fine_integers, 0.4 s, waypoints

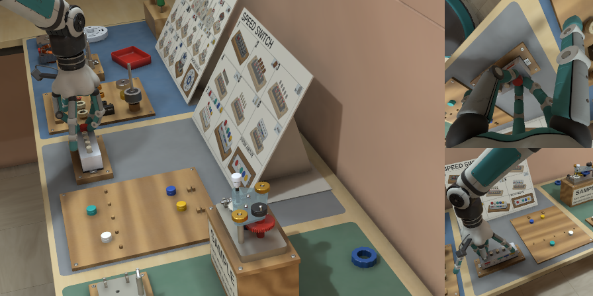R 514 484 869, 0 0 -100, 100 -8 0, 13, tips 0 -14 146, 100 -33 140, 8 11 146, -10 14 145, -99 -32 140. Camera 334 -1027 1642, 28 82 -50, 93 -35 -6
51417,48376,86858,23120,21235,62,1318,0,-1394,14572,9953,-3258,14012,757,1070,14577,-975,1359,14542,-9946,-3238,13959

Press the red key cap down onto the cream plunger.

51327,48281,85427,23038,21276,24,0,0,1313,12667,9753,-3158,14112,-663,-944,12953,446,-631,13028,-9247,-3038,14359
